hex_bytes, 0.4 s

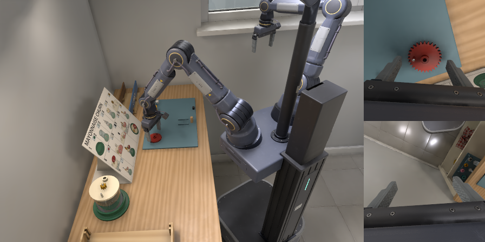R 395 664 1363, 0 100 0, -87 0 -50, 110. L -212 955 1028, 0 100 0, -47 0 -88, 88. Base. Camera 1001, -4 65 76, 100 7 0

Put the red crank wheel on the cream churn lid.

8008008008008008000008088058D980080080033E800800800
